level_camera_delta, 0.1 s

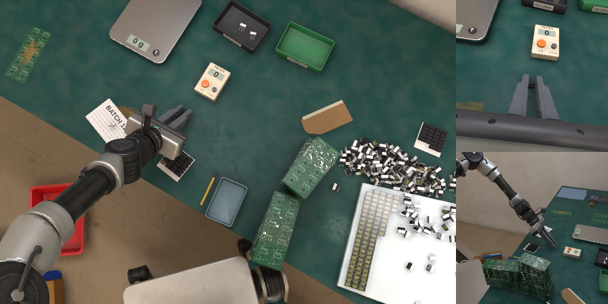R -113 1005 308, 34 74 59, 87 0 -50, 13. Camera 1025, 0 98 20, 100 0 0

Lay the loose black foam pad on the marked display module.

R487471498500497500499
